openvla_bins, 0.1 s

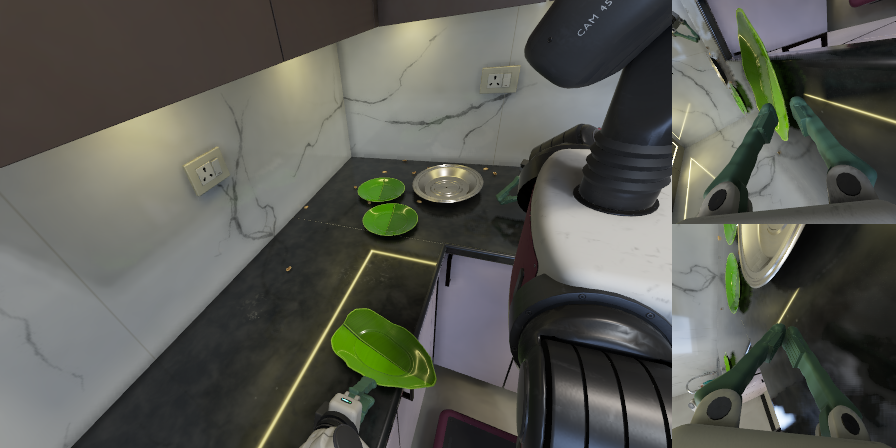R 549 -83 993, -73 48 49, 67 64 37, 0. L 57 322 571, 44 -2 90, -12 99 8, 18. Camera 642, -15 -80 -58

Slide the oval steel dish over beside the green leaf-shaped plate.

128 125 133 132 136 137 61 128 128 128 128 128 128 46
